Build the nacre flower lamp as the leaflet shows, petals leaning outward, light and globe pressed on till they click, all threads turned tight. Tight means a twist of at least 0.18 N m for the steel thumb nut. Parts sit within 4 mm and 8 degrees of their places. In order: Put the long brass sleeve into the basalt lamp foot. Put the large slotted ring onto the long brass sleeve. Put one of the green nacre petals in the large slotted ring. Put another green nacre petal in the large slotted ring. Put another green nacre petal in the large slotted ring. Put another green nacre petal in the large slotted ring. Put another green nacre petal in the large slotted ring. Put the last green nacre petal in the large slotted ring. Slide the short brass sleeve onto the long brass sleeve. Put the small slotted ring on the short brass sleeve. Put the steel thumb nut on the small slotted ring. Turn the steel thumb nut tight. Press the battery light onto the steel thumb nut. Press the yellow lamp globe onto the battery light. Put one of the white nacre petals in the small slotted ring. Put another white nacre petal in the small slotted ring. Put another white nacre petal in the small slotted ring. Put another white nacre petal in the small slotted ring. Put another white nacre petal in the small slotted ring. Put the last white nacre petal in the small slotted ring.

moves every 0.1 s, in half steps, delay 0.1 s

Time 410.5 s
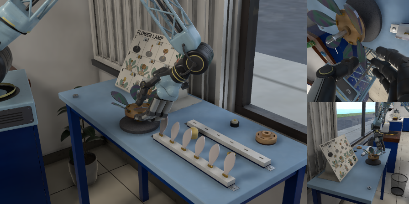C524 R486627537434568532527561426028t500491674i530550678m500542678r470550678e458492528

R508456487
R505450493
R500458498
R498472500
R500486500
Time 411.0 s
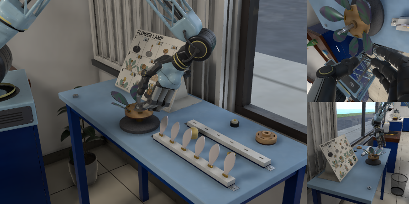C524 R487616535434568532528561426028t500491674i530550678m500542678r470550678e453487526

hold
hold
hold
R510494500497502495500t500475502i500482500m500491500r500482500
R527490499494504489500i500483500r500483500
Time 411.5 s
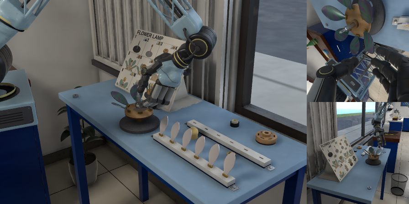C524 R487615535434568532527561426028t500490674i530550678m500542678r470550678e452486526

R550490491489506480500t500477501m500493500
R574496483485510471500
R590506471480514462500
R598520463475516459500
R601528457473516459500
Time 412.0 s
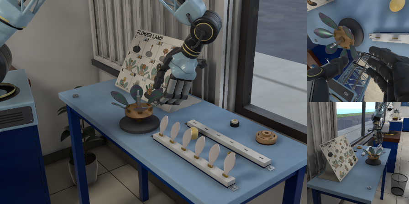C524 R506615530456586526533542416046t500465676i530534678m500534678r470534678e448483527

R602534453473516459500
R599536446471514458500
R597538446470514460500
R596538442477512468500
R592540439482508476500
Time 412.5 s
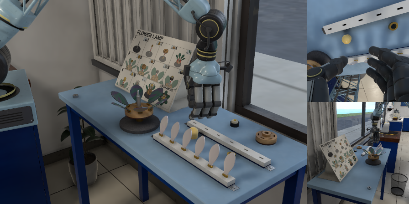C524 R534624516491599507530509405046t500464676i530534678m500534678r470534678e449485532

R589544434488504486500
R582548437495502493500
R565552444
R546554457
R526542478
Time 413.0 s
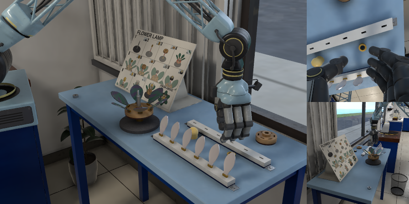C524 R556637500499600500527501404047t500464676i530534678m500534678r470534678e465500529

R512528490
R503514496
hold
hold
hold
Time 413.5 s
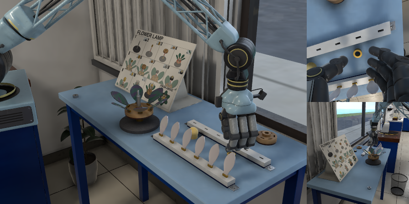C524 R558642498500600500527500404047t500464676i530534678m500534678r470534678e469505527

R500510500t500503500i500497500m500497500r500497500
R500520500t500504499i500498500r500498500
R500530498t500502500i500499500m500499500r500499500
R500538498t500502500i500499500m500499500r500499500
R500538500t500506498i500496499m500497499r500497499
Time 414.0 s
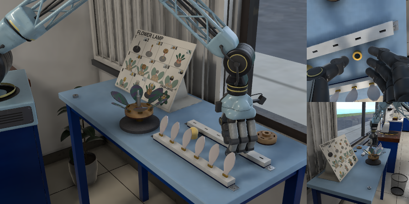C524 R558647498500600500527500404042t500466676i530532678m500531678r470532678e471507526

R500534500t500501500i500499500m500499500r500499500
R498524500
R500516500
R500508502
hold
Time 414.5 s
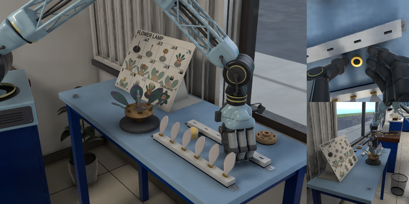C524 R558654498500600500527500404039t500468676i530530678m500530678r470531678e474512526

hold
Rt500501500i500499500m500499500r500499500
Rt500504500i500496500m500495500r500495500
hold
Rt500504500i500496500r500495500
Rt500504500i500496500m500495500r500495500
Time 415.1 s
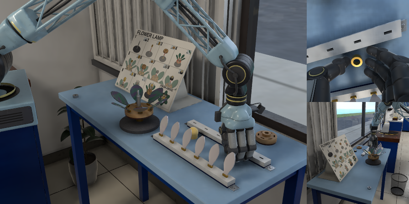C524 R558654498500600500527500404033t500471676i530527678m500527678r470527678e473512526

Rt500504500i500496500
R500504500500500500500t500504500i500496500m500496500r500496500
Rt500504500i500496500m500496500r500496500
Rt500504500i500496500m500496500r500496500
Rt500505500i500496500m500496500r500496500
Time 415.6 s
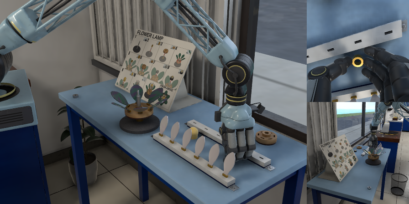C524 R558654498500600500527500404024t500475676i530522678m500522678r470521678e473512526

R498504500t500499500i500496500m500501500r500495500
Rt500499500i500496500
Ri500496500r500495500
Ri500496500r500495500
Ri500496500r500495500
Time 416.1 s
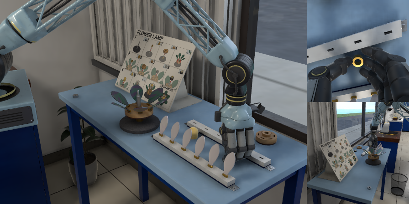C524 R558654498500600500527500404024t500475676i530516678m500523678r470515678e473512526

Ri500495500r500495500
Ri500495500r500495500
Ri500495500r500496500
Ri500495500
Ri500494500
Rt500503499i500498499m500499500
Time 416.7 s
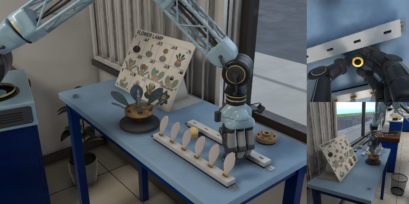C524 R558654498501600500527500404025t500474676i530512679m500523678r470507678e473511526

Rt500509497i500496498m500496499r500496498
Rt500515495i500493497m500493498r500493497
Rt500515495i500492497m500492498r500493497
Rt500512496i500492497m500490497r500495498
Rm500488497
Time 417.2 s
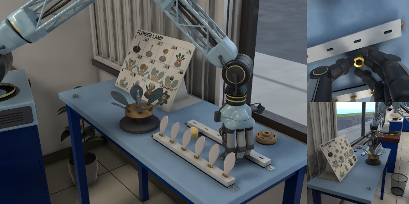C524 R558654498501600500527499404020t500480674i530509677m500524678r470501675e473511526

hold
Rr500499500
Rm500487497
hold
R500500502
R499488504t500511496m500489497r500499500
R499470506m500486496
R491444517500502500500
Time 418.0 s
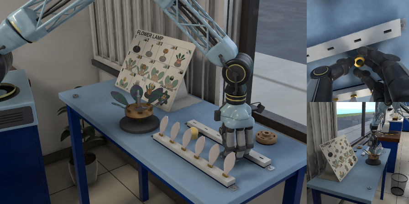C524 R558653498500600500527500404020t500481674i530506677m500525679r470498675e473511526

R478424533500506500500i500496499m500484495
R454422551500508500500
R434428563500508500500t500508497m500485495
R420436573500508500500t500506498m500486496r500501501
R413444578500508502500t500508497m500485495
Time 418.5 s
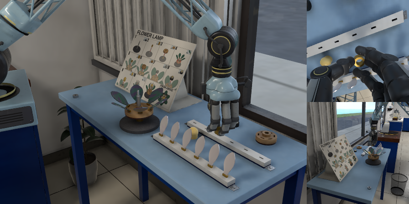C524 R547634510501600500521500402020t500481674i530502676m500525679r470498675e460496533

R409450579500510502500t500509497i500499499m500484495r500499500
R409452579500510502500
R407454579499508504500t500510497r500498499
R407458579499508504500i500499500
R405460579500510502500
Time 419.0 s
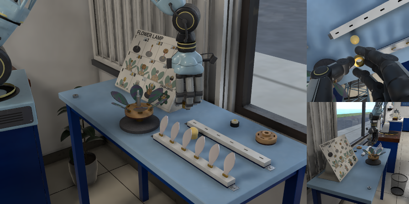C524 R522621532501600500513500401020t500481675i530501675m500525679r470497675e436478543

R403462578500510502500
R401466576500508502500
R402474574500508502500m500483495r500499500
R405486566500508502500
R413500556500506502500
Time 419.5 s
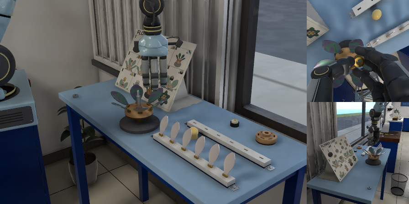C524 R495612552502600500504500400020t500481675i530501675m500525679r470497675e411466546

R436516538
R460522521t500509497
R480520509t500510496i500499500m500482494
R493512503t500506498i500501501m500485495r500502501
Rt500502500i500504502m500487496r500504502
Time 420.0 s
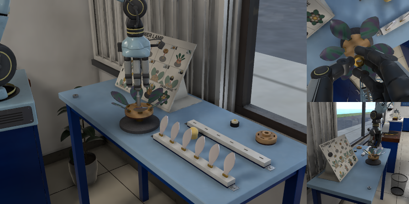C524 R482616560501600500502500400020t500481675i530500675m500524679r470496675e403463546

hold
Rm500488496
Rt500505498i500501500
R500500500
R502502502498500502500
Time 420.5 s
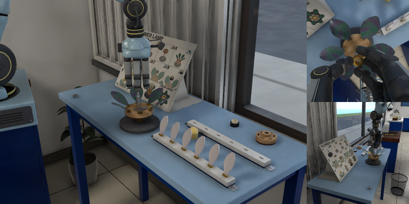C524 R482616560501600500502500400021t500478676i530504677m500523678r470500677e403463546

R501504506494500501500
R503510509494500501500
R503516509494500501500
R501524504
R500528502
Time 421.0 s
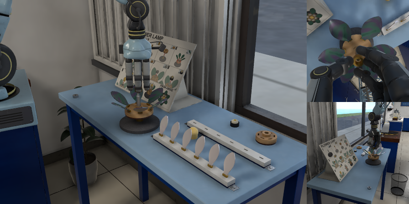C524 R483619562500600495502495400021t500478676i530504676m500522678r470500677e405465550

R498526498
R500524498
R500530500
R500538500
R500536500
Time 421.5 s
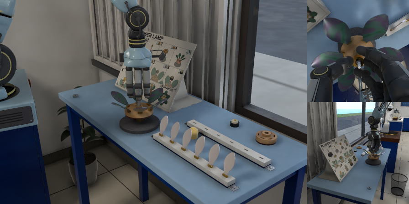C524 R482628562500600495502495400021t500478676i530504676m500522678r470500677e410468555

R502528500
R500520500t500506498m500490497
R500512500
hold
Rt500507498
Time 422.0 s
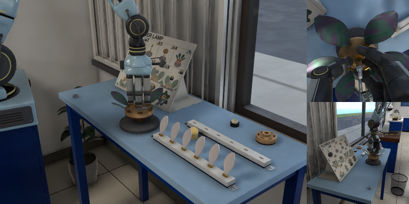C524 R482634562500600495502495400021t500478676i530504676m500522678r470500677e415471558

Rt500506498
hold
Rt500504499m500493498
Rt500502499m500497499
Rt500499500m500501500
Ri500501500r500501500
Rt500499500i500502500m500501500r500502500
Rt500499500r500502500
Rt500497500i500504500m500503500r500504500
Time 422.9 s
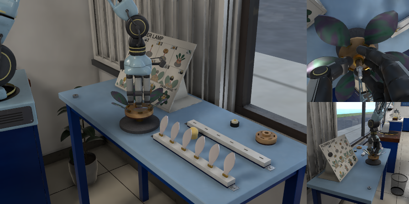C524 R483634562500600495502495400024t500477676i530505676m500524679r470501677e415471558

Rt500494500i500510501m500506500r500510501
Rt500491499i500517501m500508499r500517501
Rt500489499i500518501m500510499r500517500
Rt500491500i500517501m500508500r500518501
Rt500495500m500504500r500516501
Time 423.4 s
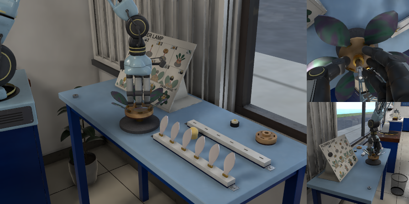C524 R483634562500600495502495400041t500469676i530520677m500532678r470516677e415471558

Rt500499500
Rt500501500i500503500m500499500
Rt500502500m500498500
R500498500m500497500
R500492500m500497500
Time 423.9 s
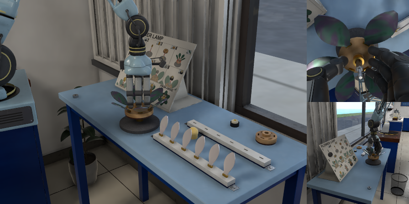C524 R483634562500600495502495400047t500465676i530531678m500535678r470531678e415471558

R500478500m500497500
R500460500
R500444500
R500438500
R502450500
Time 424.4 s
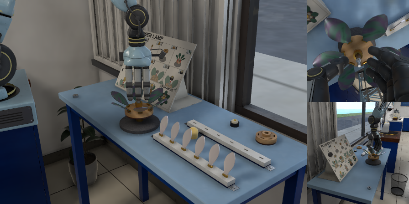C524 R482624562500600495502495400043t500466676i530532678m500532678r470532678e409468554

R502468500
R500486500
hold
hold
hold
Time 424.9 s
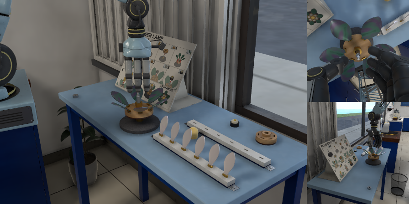C524 R483617562500600495502495400043t500466676i530532678m500532678r470532678e404465550

R513494498500502500500t500497500i500504500m500503500r500504500
R529488495t500493500i500507500m500507500r500507500
R559486490500504500500t500490500i500510500m500510500r500510500
R584490484502508500500t500488500i500511500m500511500r500511500
R605502478502508500500t500488500i500512500m500512500r500512500
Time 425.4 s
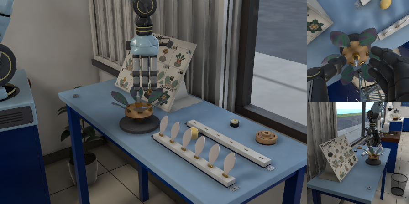C524 R492615560500600495499495400057t500459676i530540678m500539678r470539678e407466551

R615514472502508500500t500488500i500512500m500512500r500512500
R618522466502510498500t500488500i500512500m500512500r500512500
R616524462502510498500t500491500
R615526459502508498500
R615528457503508496500
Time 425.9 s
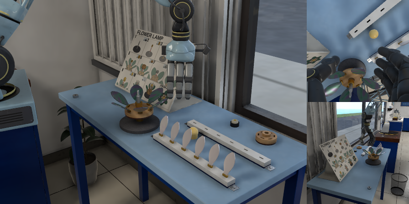C524 R523619551498600497491497400089t500443676i530556678m500555678r470556678e430478556

R615526457503510496500
R614526455503510496500
R614528455503510496500
R612526453503510496500
R612526451503508496500
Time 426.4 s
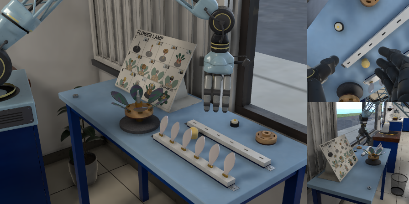C524 R554627540499600499482498402091t500442676i530556678m500556678r470556678e454497553

R613528449502508498500
R610532452502506498500
R603538455501504496500
R587544465
R571546478
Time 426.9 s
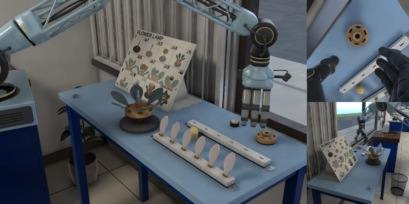C524 R584635527499600499476499403091t500442676i530556678m500556678r470556678e476522543

R548538490
R525524496
R510510500
hold
hold
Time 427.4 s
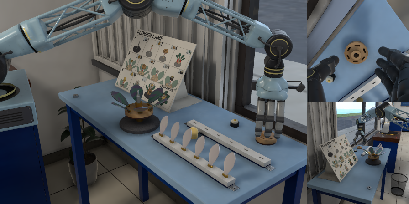C524 R593643524500600500476500403091t500442676i530556678m500556678r470556678e484537538

hold
hold
hold
R502512502t500503500i500497500m500497500r500497500
R503526505502502500500t500502500i500499500m500499500r500499500
R503540505t500508500i500496500m500496500r500496500
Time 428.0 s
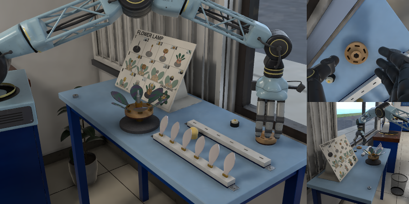C524 R593644525500600500476500403090t500442676i530556678m500556678r470556678e484537538

R502542502500500500500t500502500i500498500m500498500r500498500
R500536502t500504500i500497500m500497500r500497500
R500526502t500499500i500499500m500499500r500499500
R500512500
hold
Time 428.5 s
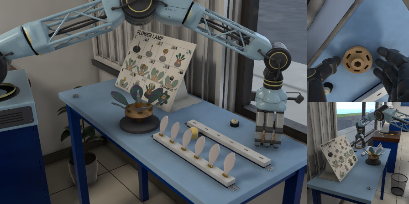C524 R594654525500600500476500403082t500447676i530553678m500553678r470553678e486543538

hold
Rt500502500i500498500m500498500r500498500
Rt500505500i500495500m500495500r500495500
R500500500
Rt500505500i500495500m500495500r500495500
Rt500505500i500495500m500495500r500495500
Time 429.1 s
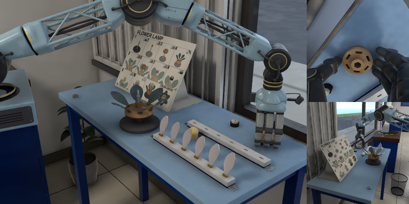C524 R594654525500600500476500403075t500450676i530549678m500548678r470549678e486543538

Rt500505500i500495500m500495500r500495500
Rt500505500i500495500m500495500r500495500
Rt500499500i500495500m500500499r500495500
Rt500499500i500495500r500495500
Ri500495500r500495500
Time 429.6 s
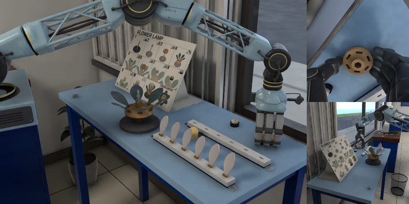C524 R594654525500600500476500403070t500453676i530542678m500546678r470542678e486543538

Ri500495500r500495500
Ri500495500m500500501r500495500
Ri500495500r500494500
Ri500495500r500494500
Ri500495500r500494500
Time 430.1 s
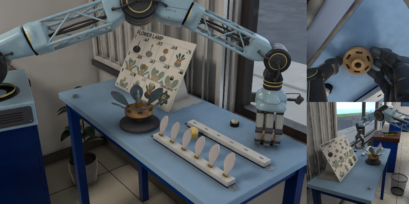C524 R594654525500600500476500403071t500452676i530536678m500546678r470534678e486543538

Ri500495500r500500499
Ri500495500
Rt500504499i500499499m500498499r500497499
Rt500511499i500496499m500495499r500493499
Rt500516497i500493498m500492499r500491498
Rt500517497i500492498r500491498
Ri500491498m500492499r500490498
hold
